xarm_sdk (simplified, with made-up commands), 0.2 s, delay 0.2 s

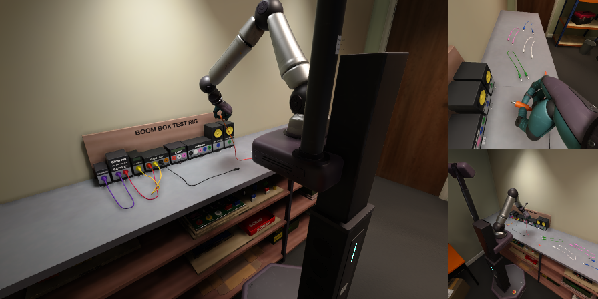R 575 -14 246, 49 -2 -87, -32 -93 -16, 0, tips 18 35 106, 19 56 108, 7 46 62, -10 44 56, -22 42 51. Base. Camera -315 594 515, 76 -53 -38, -58 -81 -3
arm.set_servo_cartesian([574.5, -13.7, 246.2, -169.7, -27.6, -23.9])
arm.set_gripper_position(2)
arm.move_thumb(18.1, 35.5, 106.2)
arm.move_index(18.6, 55.7, 107.9)
arm.move_middle(6.5, 45.6, 62.4)
arm.move_ring(-9.9, 43.8, 55.9)
arm.move_little(-21.9, 42.2, 50.6)
base.move(0.0, 0.0, 0.0)

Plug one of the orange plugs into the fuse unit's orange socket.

arm.set_servo_cartesian([611.3, 104.2, 230.2, -164.0, -26.9, -8.4])
arm.set_gripper_position(0)
arm.move_thumb(20.1, 50.5, 97.2)
arm.move_index(21.6, 41.7, 98.9)
arm.move_middle(6.6, 45.6, 62.5)
arm.move_ring(-10.0, 43.8, 55.9)
arm.move_little(-21.5, 41.9, 50.7)
base.move(0.1, 0.1, 0.0)
